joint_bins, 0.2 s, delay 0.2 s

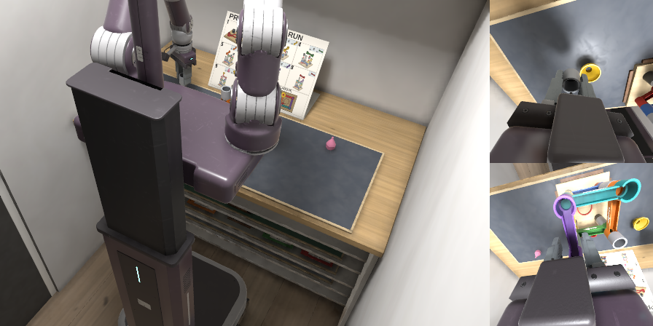R joints -25 7 41 109 -1 23 -154, 334 -61 270, 0 0 -100, 1 100 0, 41. L joints 11 46 39 69 -1 25 -34, 480 275 128, 1 1 -100, -38 -92 -1, 33. Torso joints 849. Base. Camera -679 -491 1111, 64 27 -72, 45 -89 6

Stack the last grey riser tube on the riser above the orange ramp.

148 144 126 112 129 129 157 112 111 103 132 149 128 128 145 62 128 128 128 128
